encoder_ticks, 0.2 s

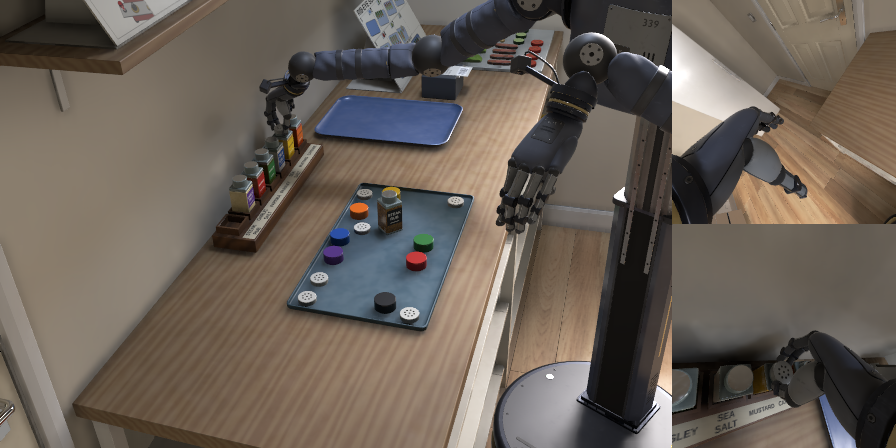R joints 2 52 35 49 10 -62 53, 278 -848 995, 1 -2 -100, -12 -99 2, 30, tips 15 27 123, 24 70 125, 6 72 124, -10 43 55, -22 42 51. L joints 76 29 -63 107 48 -98 64, 564 88 1265, 0 0 -100, -100 0 0, 96, tips 15 12 123, 21 -106 124, 4 -106 125, -13 -107 122, -28 -104 102. Torso joints 907. Base. Camera 1422 618 1882, -56 -63 -54, -72 70 -7
2069,2641,2445,2605,2160,1343,2653,30,15,27,123,24,70,125,6,72,124,-10,43,55,-22,42,51,2913,2379,1328,3265,2592,928,2776,96,15,12,123,21,-106,124,4,-106,125,-13,-107,122,-28,-104,102,907,0,0,2048

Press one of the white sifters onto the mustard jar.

2078,2642,2439,2587,2164,1347,2647,15,18,58,111,21,55,121,6,56,119,-10,43,55,-21,42,51,2916,2372,1326,3258,2591,926,2776,96,15,12,123,21,-106,124,4,-106,125,-13,-107,122,-28,-104,102,907,0,0,2048
